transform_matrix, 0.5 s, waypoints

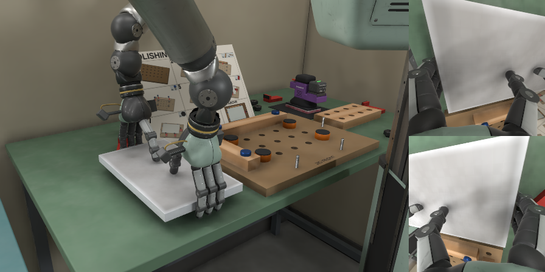R 507 -144 44, -18 21 -96, 62 -73 -28, 117, tips 0 -66 145, 23 68 145, 0 69 145, -23 69 145. L 370 13 41, 19 -21 -96, 62 -73 28, 116, tips 0 66 145, 23 -68 146, 0 -67 146, -23 -67 146. Base. Camera 301 660 405, 6 -93 -36, -100 -6 0
right matrix: 0.764 0.619 -0.181 0.507 0.645 -0.734 0.214 -0.144 0.000 -0.280 -0.960 0.044; gripper: 0.117; thumb: 0.000 -0.066 0.145; index: 0.023 0.068 0.145; middle: 0.000 0.069 0.145; ring: -0.023 0.069 0.145
left matrix: 0.762 0.620 0.187 0.370 0.647 -0.731 -0.215 0.013 0.004 0.285 -0.959 0.041; gripper: 0.116; thumb: 0.000 0.066 0.145; index: 0.023 -0.068 0.146; middle: 0.000 -0.067 0.146; ring: -0.023 -0.067 0.146
base: 0.000 0.000 0.000

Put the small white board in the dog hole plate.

right matrix: 0.762 0.620 -0.187 0.502 0.648 -0.730 0.219 -0.140 -0.001 -0.288 -0.958 0.049; gripper: 0.100; index: 0.023 0.057 0.149; middle: 0.000 0.057 0.148; ring: -0.023 0.056 0.148
left matrix: 0.761 0.620 0.192 0.374 0.649 -0.728 -0.219 0.009 0.004 0.291 -0.957 0.046; gripper: 0.102; thumb: 0.000 0.059 0.146; index: 0.023 -0.060 0.147; middle: 0.000 -0.060 0.147; ring: -0.023 -0.061 0.147
